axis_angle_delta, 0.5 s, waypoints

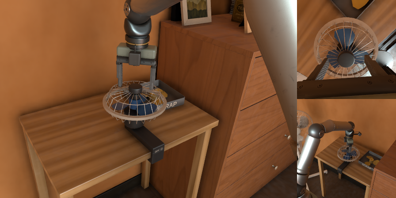R 609 -18 176, 0 0 -100, -69 -72 0, 88. Camera 34 387 521, 68 -54 -49, -60 -80 6

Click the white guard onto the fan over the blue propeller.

position: -2.2 0.1 6.6; rotation: 0.61 -0.78 -0.13 0.2
